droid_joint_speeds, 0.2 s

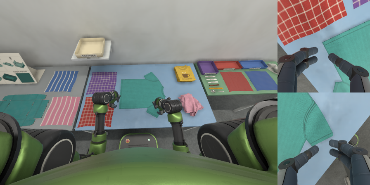R joints -6 -27 137 18 -74 153, 338 -159 886, 1 1 -100, -83 -56 -1, 22, tips 0 -20 143, 12 20 145, -12 20 145. L joints -4 -16 130 18 -78 154, 405 165 886, 1 0 -100, 85 -53 1, 23, tips 0 19 143, 12 -21 145, -12 -21 145. Torso joints 634. Base. Camera 96 -3 1622, 48 -2 -88, -4 -100 0

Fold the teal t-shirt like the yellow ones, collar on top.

[-0.06, -0.03, -0.25, -0.04, 0.24, -0.01, 0.77, 0.000, -0.035, 0.011, 0.000, 0.026, 0.006, 0.000, 0.026, 0.006, -0.09, 0.01, -0.27, -0.03, 0.25, 0.01, 0.77, 0.000, 0.044, 0.017, 0.000, -0.026, 0.012, 0.000, -0.026, 0.012, 0.000, 0.000, 0.000, 0.00]
